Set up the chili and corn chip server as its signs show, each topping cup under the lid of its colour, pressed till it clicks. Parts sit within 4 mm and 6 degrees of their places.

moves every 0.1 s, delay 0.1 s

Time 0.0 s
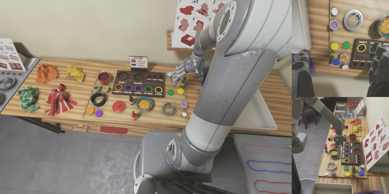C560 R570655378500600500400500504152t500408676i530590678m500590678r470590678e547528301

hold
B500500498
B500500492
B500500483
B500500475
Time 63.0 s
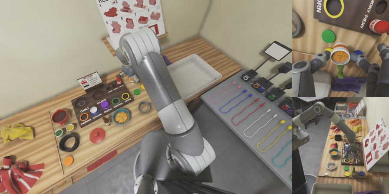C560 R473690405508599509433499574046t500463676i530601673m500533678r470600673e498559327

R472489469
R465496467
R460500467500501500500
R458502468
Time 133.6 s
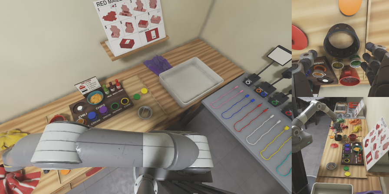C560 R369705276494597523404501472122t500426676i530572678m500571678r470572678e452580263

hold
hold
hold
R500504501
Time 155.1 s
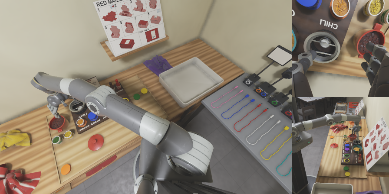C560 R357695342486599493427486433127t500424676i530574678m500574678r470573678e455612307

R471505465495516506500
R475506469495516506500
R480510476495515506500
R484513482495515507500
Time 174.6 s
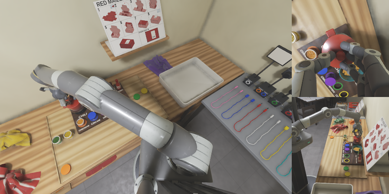C560 R368684356489599506497494600031t500473675i530511676m500527678r470512676e459589306

hold
R501496500
R501491500i500502500
R500483500r500501500
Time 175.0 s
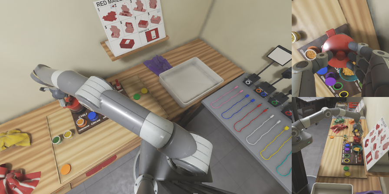C560 R368683356489599506497494600039t500468676i530528678m500530678r470529678e460588306

R500475500
R500472499
R501474499
R501479500
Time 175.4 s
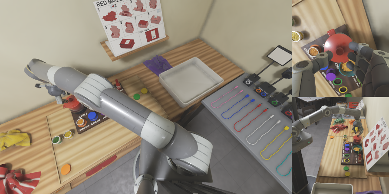C560 R368673355488599506497494600038t500468676i530529678m500530678r470529678e461583305

R500485500
R500491500
hold
hold
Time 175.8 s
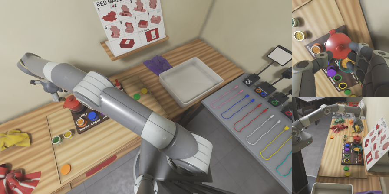C560 R368667356488599506497494600038t500468676i530529678m500530678r470529678e461581304

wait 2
Rt500499500i500501501m500501500r500501500
Rt500490503i500517504m500510503r500517504
Rt500469506i500541505m500530505r500541505
Rt500450503i500574491m500549502r500574491
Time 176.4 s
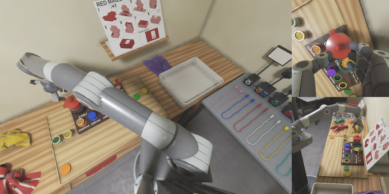C560 R368667355489599506497494600048t500464678i530538681m500535680r470538681e461582304

Rt500452498i500576477m500549497r500576477
Rt500467495i500553476m500534495r500553476
Rt500481495m500516496
Rt500488496i500511491r500511491
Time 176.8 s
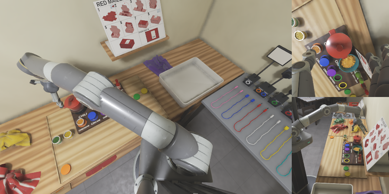C560 R368667356489599506497494600149t500415679i530618663m500588679r470617663e461582304

Rt500493497
R500499500t500502499m500496500
R500497498t500511500m500489500
R499496496500501500500t500511500m500489500
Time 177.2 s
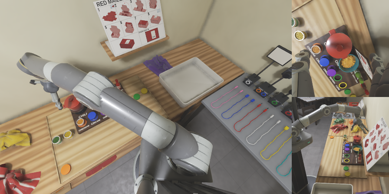C560 R368667355489599506497494600152t500410676i530625657m500587679r470624657e461581304

R497497492t500510499m500490499
R496501487499502500500t500508499m500490499
R495505483t500507499m500490499
R494507480500502500500t500506500m500489500
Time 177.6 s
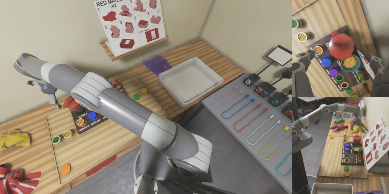C560 R367666351489599505499495600126t500423676i530625657m500572678r470625657e461581302

R492510477500503500500t500507500m500488500
R491512474499503500500t500507500m500488500
R491515471499503500500t500508500m500488500
R490515470499503500500t500508500m500488500
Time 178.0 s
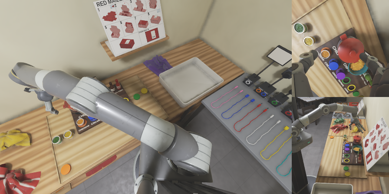C560 R363671340489599505504495600105t500430676i530625657m500559678r470625657e458581296

R490515470499503500500t500509500m500488500
R490516470499503501500t500509500m500488500
R490516471500503501500t500510500m500495500
R490516470500503500500t500510500m500495500
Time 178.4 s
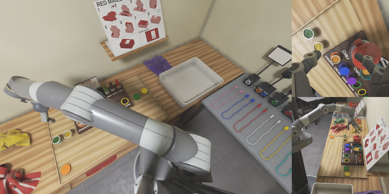C560 R359678328489599505508496600085t500438676i530625657m500546678r470625657e456583292

R490517470499503500500t500510500
R490518471499503501500t500509500
R490518472499503501500t500500499
R491518472499503501500t500502499i500498502m500494499r500498502
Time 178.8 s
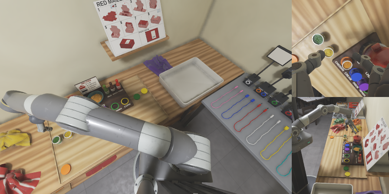C560 R353687314489599504513497599069t500450676i530625657m500542678r470625657e451589284

R491519473499503501500t500504500i500499500m500499500r500501500
R491520474499503500500t500505500i500499500m500501500
R492520476499503500500t500505500i500501499
R493520479499502501500t500501500m500499500r500499500
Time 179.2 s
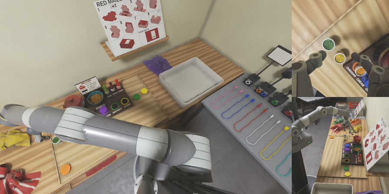C560 R349695302489599504518499598065t500452676i530623658m500541678r470625657e448596278

R495519484500502501500t500504499i500499501m500493499r500498501
R496517487500502501500t500503500i500500501m500501500r500501499
R497516491499502501500r500505496
R498513495r500505496
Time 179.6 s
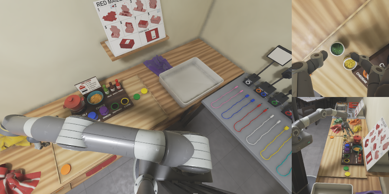C560 R347704294488599503521499598060t500455675i530624657m500538678r470620661e447603276

R499511498500501500500
R500507498500501500500r500501499
R500504499
hold
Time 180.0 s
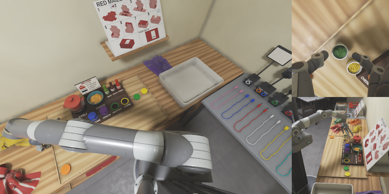C560 R347708293488599503523500597062t500456676i530625657m500542678r470623658e446606275

hold
hold
R501500500
R501503501
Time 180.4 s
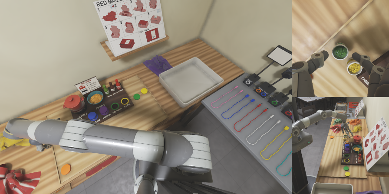C560 R346708293488599503523500597062t500456676i530625657m500542678r470623658e446606275

R500507501
R500511501
R500513500
R501512500
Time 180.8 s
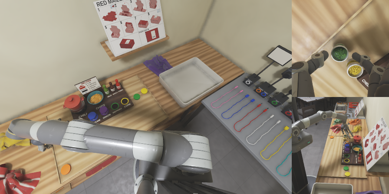C560 R346713294488599503523500597062t500456676i530625657m500542678r470623658e446610276

R500510500t500504500m500496500
R500508500t500505500m500495500
R501506500
Rt500505500m500495500
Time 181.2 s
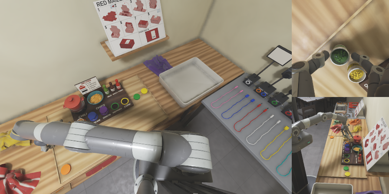C560 R347717294488599503523500597055t500460676i530625657m500538678r470623658e446612276

R500500500t500505500m500495500
Rt500505500m500495500
Rt500501500m500495500
Rt500501500m500498500r500501499
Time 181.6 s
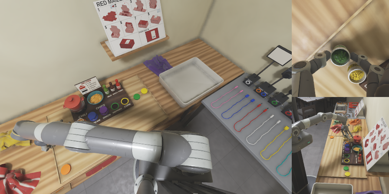C560 R346717294488599503523500597048t500463676i530625657m500534678r470623658e446613276

Rt500504499i500495504m500493498r500498501
Rt500505499i500493506r500494505
Rt500506499i500493506m500493499r500493506
Rt500506499i500492506r500495504
Ri500492506r500497502
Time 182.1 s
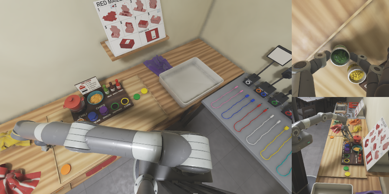C560 R346717294488599503523500597046t500464676i530617663m500533678r470615666e446613276

R501498500i500492506m500493498r500497502
R501492500i500492505
R501484500i500492505r500496502
R502475501
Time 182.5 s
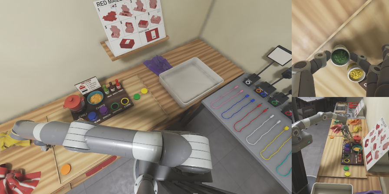C560 R347713294488599503523500597046t500464676i530607670m500533678r470611668e446609276

R504468503i500494503r500496503
R509460507r500494503
R515456511
R522458516i500498501r500499501
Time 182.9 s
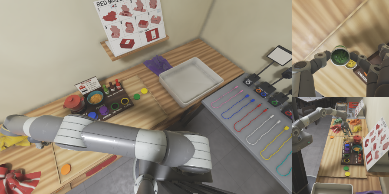C560 R350697297488599503523500597046t500464676i530601673m500533678r470603672e449592277

R529463520r500497501
R534470524
R537476527r500500499
R539483528r500499500
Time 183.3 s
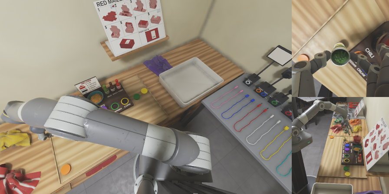C560 R365683307487599503523500597046t500464676i530600674m500533678r470601673e459570281

R541488529
R542492530
R542495531
R542499531
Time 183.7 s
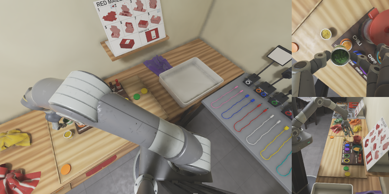C560 R383680321487599503523500597046t500464676i530600674m500533678r470601673e469558287

R541501531
R541502530
R542504530
R542506530
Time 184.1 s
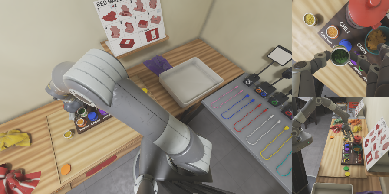C560 R402681334488599503523500597046t500464676i530600674m500533678r470601673e478551294

R541507530
R540509530
R540511530
R540515529
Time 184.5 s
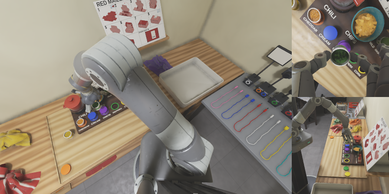C560 R420685348488599503523500597046t500464676i530600674m500533678r470601673e486548303

R538520527
R533525524
R526528520
R518529513
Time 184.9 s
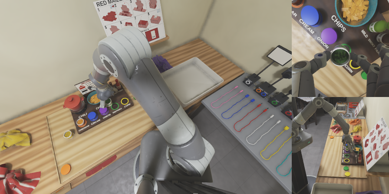C560 R435696358488599503523500597046t500464676i530600674m500533678r470601673e490552313

R511527508
R506521503
R502515501
R500507500
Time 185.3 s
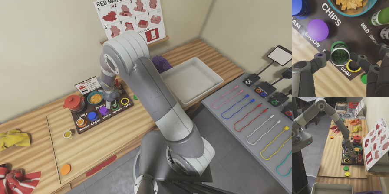C560 R438706361488599503523500597046t500464676i530600674m500533678r470601673e488558318

R500502500
hold
hold
R502502498
